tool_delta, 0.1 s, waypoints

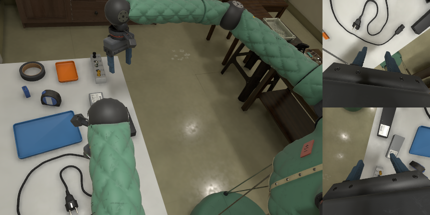R -28 674 706, 11 98 -17, -66 -5 -75, 76. L -27 653 300, 0 100 0, 63 0 78, 52. Camera 872, 15 78 61, 98 -19 0

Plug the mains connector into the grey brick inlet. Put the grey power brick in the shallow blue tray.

R459565567490521536500 L544579578499500532500
